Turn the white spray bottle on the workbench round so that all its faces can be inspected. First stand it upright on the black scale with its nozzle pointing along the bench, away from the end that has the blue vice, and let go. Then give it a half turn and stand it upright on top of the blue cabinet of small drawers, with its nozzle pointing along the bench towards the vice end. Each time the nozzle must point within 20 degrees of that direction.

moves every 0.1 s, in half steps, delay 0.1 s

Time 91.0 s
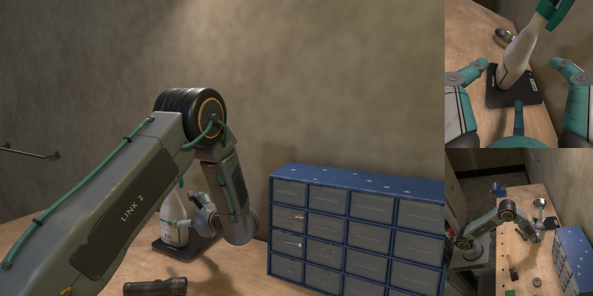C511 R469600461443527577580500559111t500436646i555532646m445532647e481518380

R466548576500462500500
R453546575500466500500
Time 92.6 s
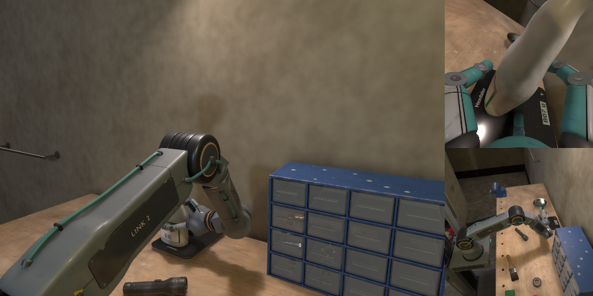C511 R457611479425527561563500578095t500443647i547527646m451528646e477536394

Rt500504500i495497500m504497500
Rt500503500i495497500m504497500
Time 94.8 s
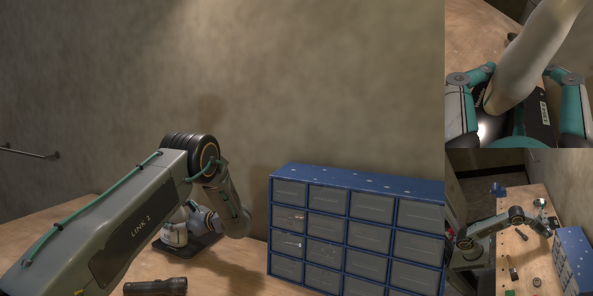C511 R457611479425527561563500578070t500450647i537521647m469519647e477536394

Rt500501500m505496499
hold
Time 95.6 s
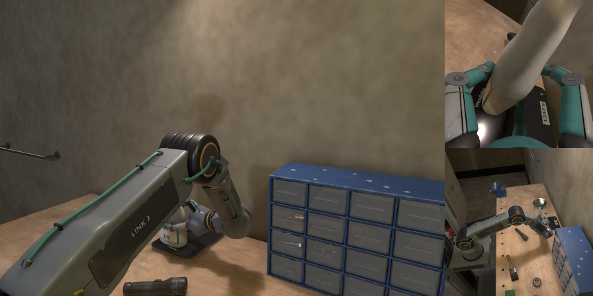C511 R457611479425527561563500578068t500448647i537521647m474517648e477536394

Rm506494499
Rt500501500m506494499
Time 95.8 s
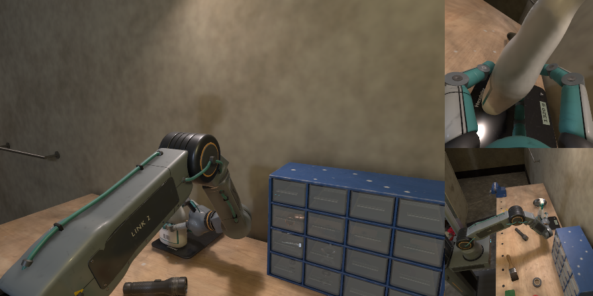C511 R457611479425527561563500578067t500447646i537521647m476516648e477536394

Rm506494499
Rm506494499
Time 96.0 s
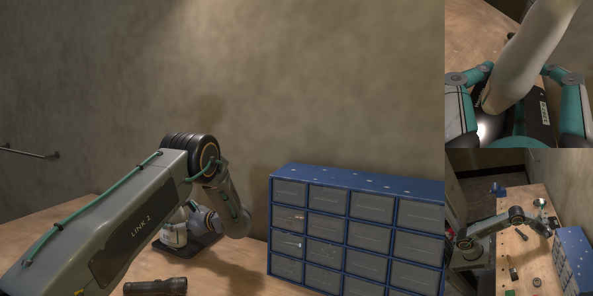C511 R457611479426527561563500578066t500446646i537521647m477515648e477536394

Rt500501500m507494498
Rm507494498
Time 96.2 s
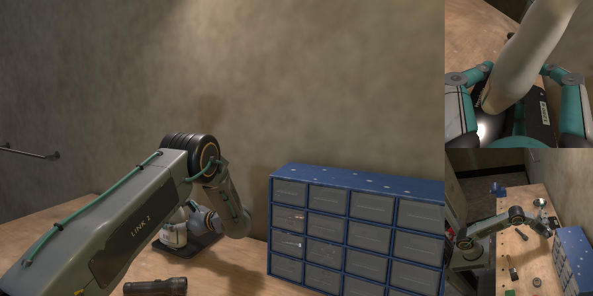C511 R457611479425527561563500578066t500445646i537521647m478515648e477536394

Rm507494498
hold
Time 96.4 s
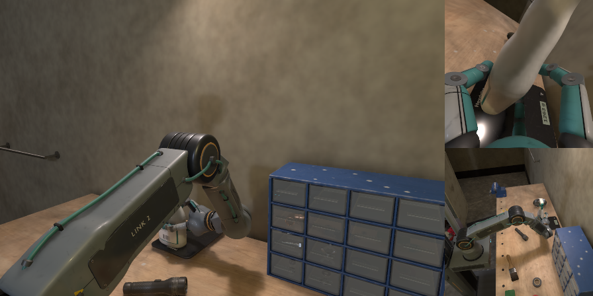C511 R457611479425527561563500578065t500445646i537521647m480514648e477536394

Rm506494499
Rm506494499
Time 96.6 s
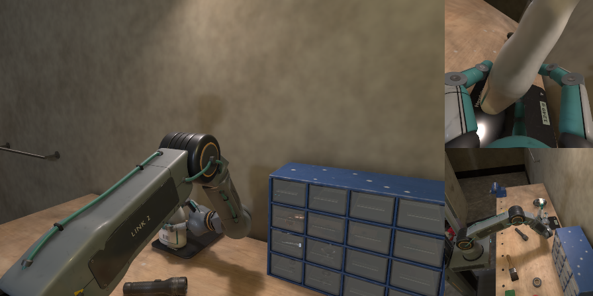C511 R457611479425527561563500578064t500444646i537521647m482513648e477536394

Rm507493498
Rm508493498
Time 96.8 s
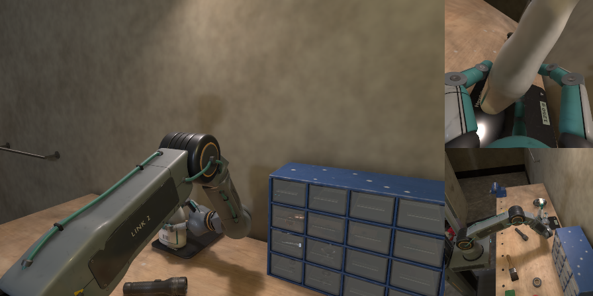C511 R457611479425527561563500578064t500444646i537521647m483513649e477536394

Rm508493498
Rt500502501m508493498
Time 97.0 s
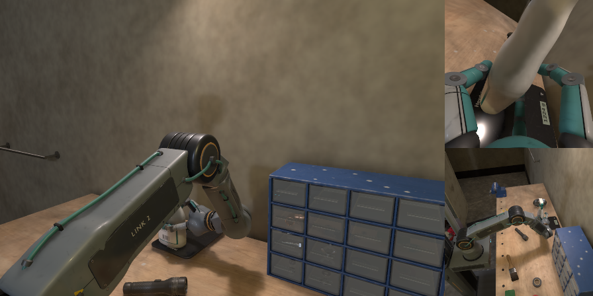C511 R457611479425527561563500578063t500444646i537521647m484512649e477536394

Rm508492497
Rm509491497
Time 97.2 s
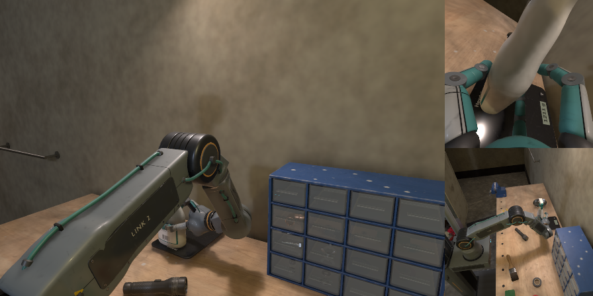C511 R457611479425527561563500578062t500443646i537521647m486512649e477536394

Rt500502500
Rm508492498
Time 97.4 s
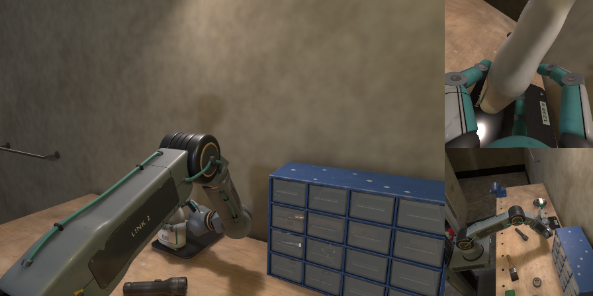C511 R457611479425527561563500578061t500442647i537521647m488510649e477536394

Rt500506500i495497499m509491495
Rt500517499i483490495m519485486
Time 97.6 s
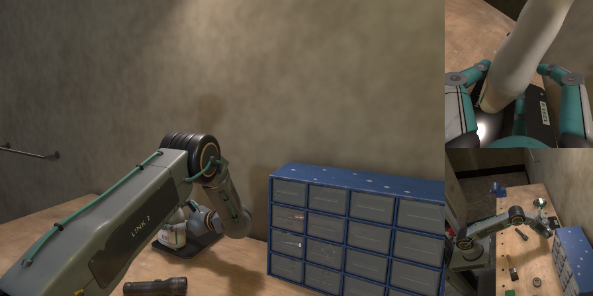C511 R457611479425527561563500578061t500441647i537521647m489510650e477536394

Rt500528497i473484490m528480476
Rt500531496i473485489m529479474
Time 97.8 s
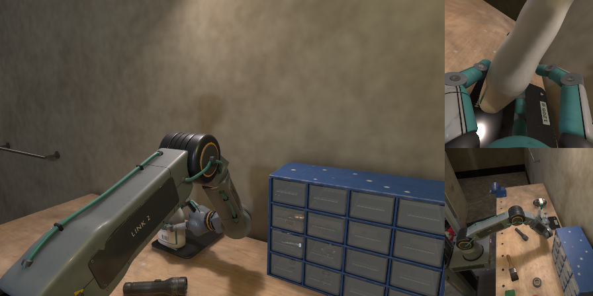C511 R457611479425527561563500578055t500442646i532518645m492509648e477536394

Rt500531495i481489492m526477476
Rt500532494i492493496m519477481
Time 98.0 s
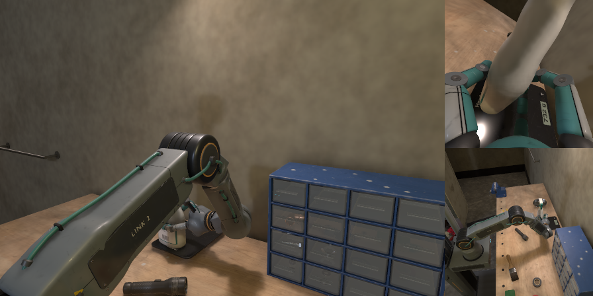C511 R457612479425527561563500578040t500444646i516510640m502510643e477537394

Rt500531495i490493496m515477484
Rm515476483
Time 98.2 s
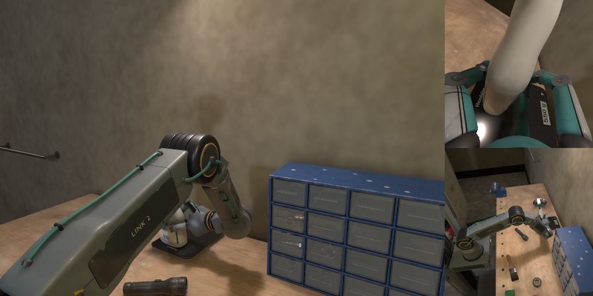C511 R457612479425527561563500578040t500445646i515510640m504510643e477537394

hold
hold
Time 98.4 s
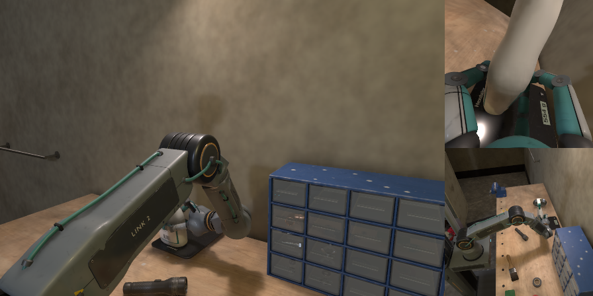C511 R457612479425527561563499578040t500445646i515510641m504511644e477537394

Ri490493494m515474482
R500494497
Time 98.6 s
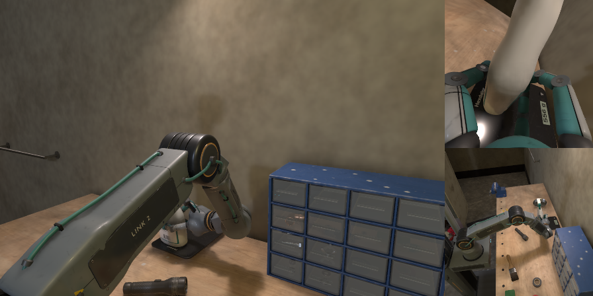C511 R457612479426527561563499578040t500445646i515510641m504510644e477537394

R500492497
Rm514473481
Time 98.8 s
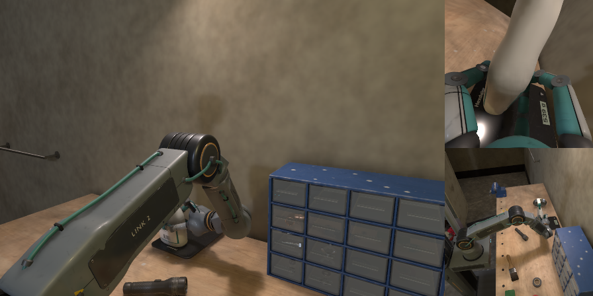C511 R457612479426527561563499578040t500445646i515510641m504510644e477536394

hold
hold
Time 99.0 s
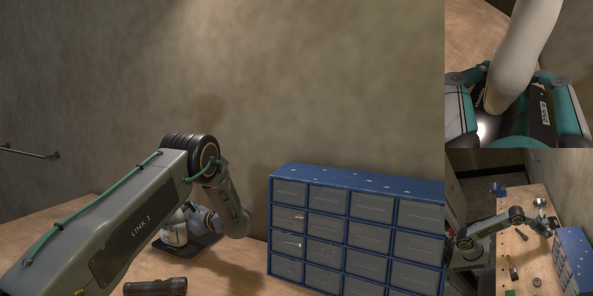C511 R457611479426528561563499578040t500445646i515510641m504510644e477536394

R500488497m513472481
R500482497
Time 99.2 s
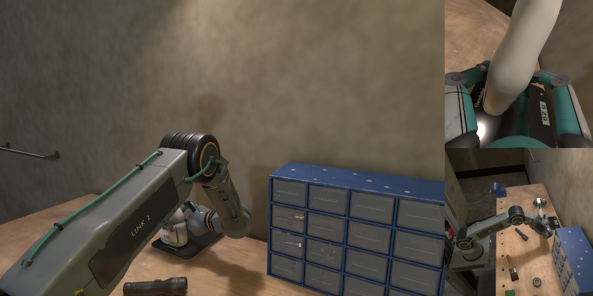C511 R457611479426528561563499578040t500445646i515510641m504510644e477536394

R500470497
R500458497
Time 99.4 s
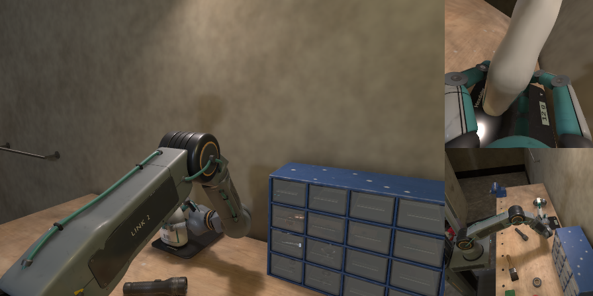C511 R457611479426528561563499578040t500445646i515510641m504510644e477536394

R501442496m512471481
R501438496499500504500
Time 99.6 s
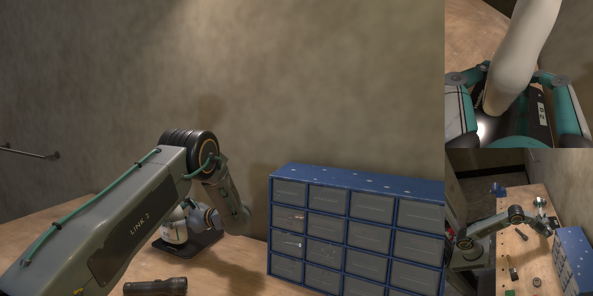C511 R457608479426528561563499578040t500445646i515510641m504510644e477534393

R501450496
hold
